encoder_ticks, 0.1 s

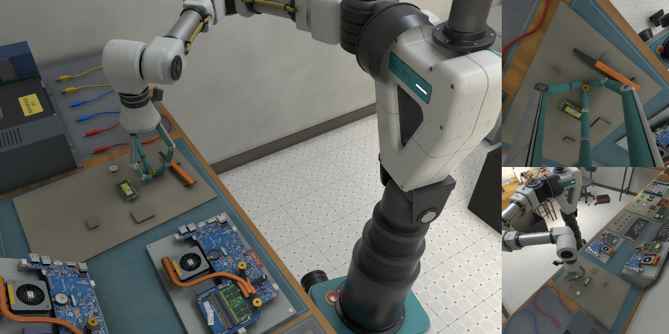R joints 88 62 -88 123 84 -88 -53, 520 -268 17, 0 0 -100, -41 91 0, 14, tips 0 -13 200, 12 7 199, -12 6 199. Torso joints 270. Base. Camera 492 487 694, -20 -71 -68, -96 28 0
3050,2752,1043,3447,2999,1050,1443,14,0,-13,200,12,7,199,-12,6,199,270,0,0,2048

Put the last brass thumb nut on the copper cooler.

3050,2752,1043,3447,2999,1051,1443,0,0,-11,199,9,5,199,-9,5,199,270,0,0,2048
